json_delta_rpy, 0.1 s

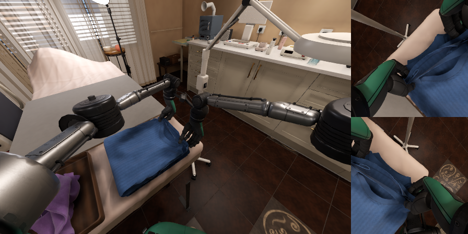R 467 67 836, -58 50 -64, 48 -43 -77, 12, tips 15 33 124, 21 61 125, 4 60 125, -13 60 122, -28 61 109. L 582 200 842, -49 57 -66, -50 44 75, 9, tips 17 -35 124, 21 -60 125, 4 -60 125, -13 -59 122, -28 -61 109. Base. Head 12 35. Camera 145 18 1292, 72 17 -68, 20 -98 -3

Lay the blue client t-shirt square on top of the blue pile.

{"right": {"position": {"x": -0.3, "y": 0.2, "z": 0.6}, "grip": 0.19}, "left": {"position": {"x": -0.4, "y": 0.5, "z": 0.2}, "grip": 0.20, "thumb": {"thumb_x": -0.2, "thumb_y": 1.2, "thumb_z": -0.8}}}
